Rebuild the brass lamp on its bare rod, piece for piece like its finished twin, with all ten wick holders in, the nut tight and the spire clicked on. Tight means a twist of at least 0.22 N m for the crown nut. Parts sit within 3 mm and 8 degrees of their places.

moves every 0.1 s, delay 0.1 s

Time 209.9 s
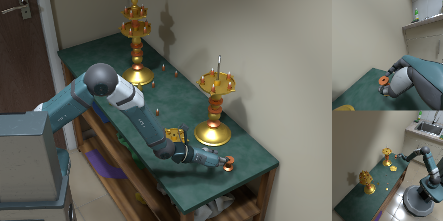C540 R552795534557553563574500433022t515521624i515573626m506543574e454695514

R518511501
R517513501
R511514500
R505512499
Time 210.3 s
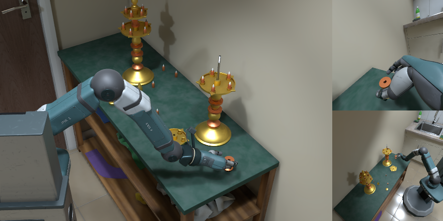C540 R559800535557553563574500433036t515511625i515582625m506544574e458700515

hold
R500502499500500500500
hold
R500500500
hold
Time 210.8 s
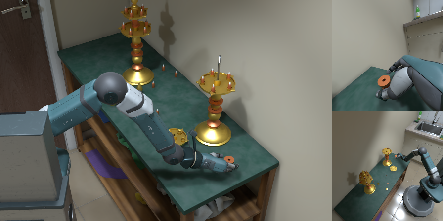C540 R559803534557553563574500433036t515511625i515582625m506544574e460703515

hold
hold
R500499500
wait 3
Rt500512500i500488500
hold
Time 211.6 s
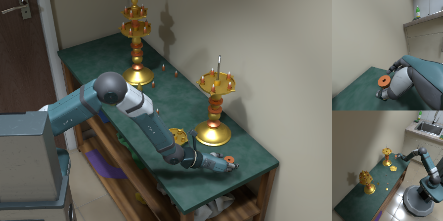C540 R560802534557553563574500433036t515511625i515582625m506544574e460703515

Rt500512500i500488500
Rt500512500i500492500
Rt500500499i500494500
Rt501508498i501491498m500500499
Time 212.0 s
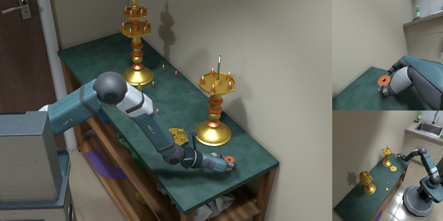C540 R559802534557553563574500433019t515523626i515570626m506544574e460703515

Rt502516495i503482495m500500497
Rt503525493i504477492
Rm500500497
Rt502525493i503476492m500500497
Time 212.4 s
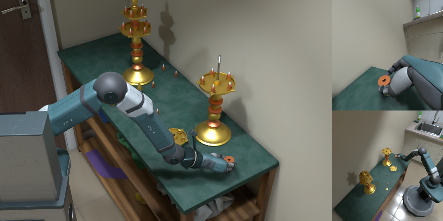C540 R560802534557553563574500433018t515523624i516568626m506544571e460703515

R500496500m500500497
R500489500m500500497
R500478501
R499466504500499500500t505526493m500500497
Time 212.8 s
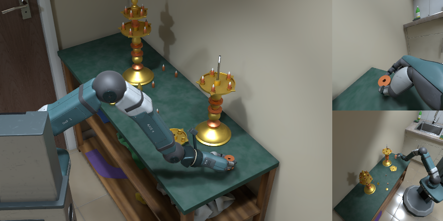C540 R560801534557553563574500433018t513523624i516568626m506544568e459702515

R498455508
R497448512500498500500
R497445515500497500500m500500497
R497444517500497500500
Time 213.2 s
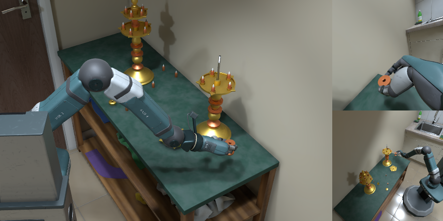C540 R559784537556553564575500434018t514523625i516568626m506544566e450691515

R496445518500497500500
R496445518500497500500t504525493m500501499
R496445519500497500500
R496445520500497500500
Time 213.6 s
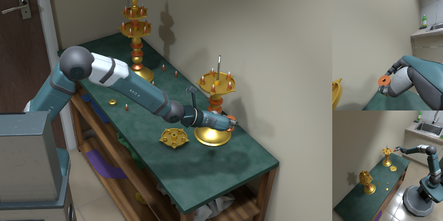C540 R557757545553553566578500438018t515523625i516568626m506544563e437681515

R496446520500496500500
R495447521500496500500
R495447523500496500500
R494447525500496499500
